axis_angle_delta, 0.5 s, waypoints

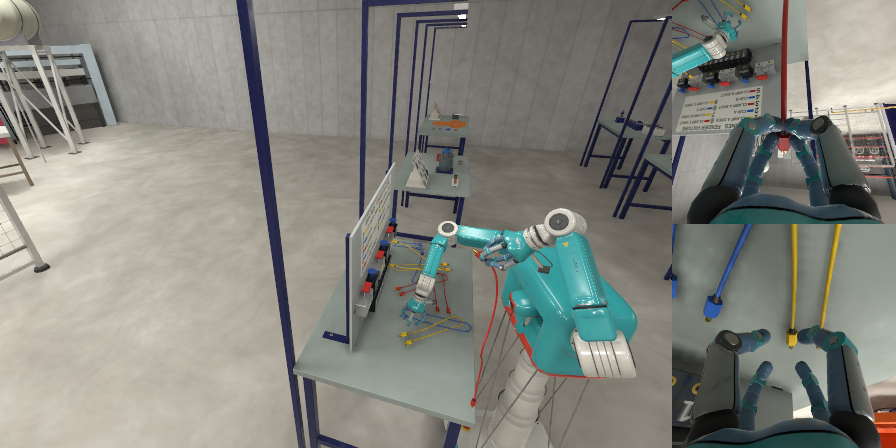R 503 -164 78, 23 9 -97, 36 92 17, 44, tips 0 -29 123, 28 0 123, 0 28 124, -28 0 124. L 376 196 681, 60 -32 -73, -12 87 -48, 12, tips 0 9 121, 9 0 122, 0 -17 123, -17 0 123. Base. Camera 719 1002 1230, 9 -87 -48, -100 -9 -2

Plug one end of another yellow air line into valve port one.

right position: -0.2 6.7 -3.0; rotation: -0.02 0.04 1.00 5.0; thumb: 0.0 0.0 0.0; index: 0.1 0.0 0.0; middle: 0.0 0.0 0.0; ring: 0.0 0.0 0.0
left position: 0.0 0.0 0.0; gripper: 0.0; thumb: 0.0 -1.8 -1.2; index: -2.8 0.0 -2.2; middle: 0.0 3.1 -2.2; ring: 3.1 0.0 -2.2
base: 0.0 0.0 0.0
